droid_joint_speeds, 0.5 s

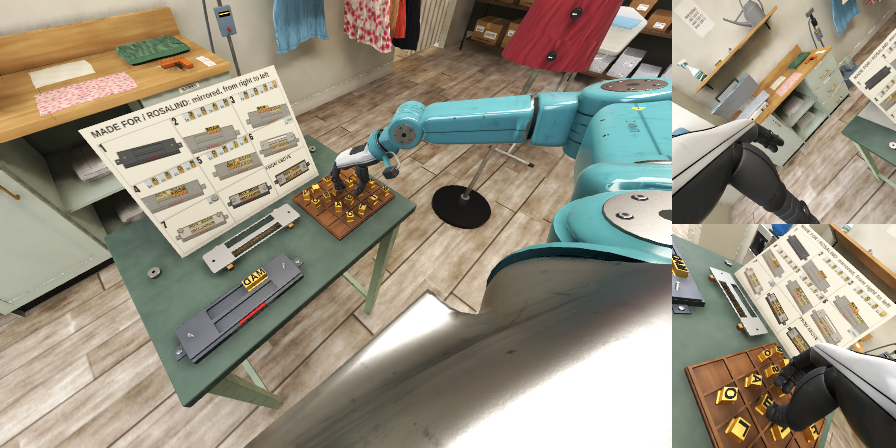R joints 74 79 -87 106 79 -36 2, 473 -365 61, 0 1 -100, 89 46 1, 25, tips 15 27 124, 24 67 126, 6 67 125. L joints 104 56 -51 94 75 -105 30, 504 353 420, 0 0 -100, -100 0 0, 96, tips 15 12 123, 21 -106 124, 4 -106 125. Torso joints 332. Base. Head -38 52. Camera 119 -46 520, 49 -38 -79, -61 -79 0

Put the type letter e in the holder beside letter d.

[-0.04, -0.03, -0.02, -0.03, -0.05, 0.04, 0.02, 0.73, 0.000, 0.000, 0.000, 0.000, 0.000, 0.000, 0.000, 0.000, 0.000, 0.00, 0.00, 0.00, 0.00, 0.00, 0.00, 0.00, 0.00, 0.000, 0.000, 0.000, 0.000, 0.000, 0.000, 0.000, 0.000, 0.000, 0.000, 0.000, 0.000, 0.000, 0.00, 0.00]
